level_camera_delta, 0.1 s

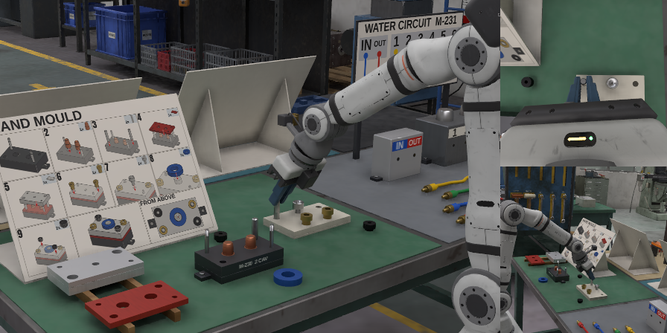R 66 561 1584, -37 84 40, 73 0 68, 10. Base. Camera 624, 0 30 95, 100 -1 0

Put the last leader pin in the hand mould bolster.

R498471491500496500490 B500500500
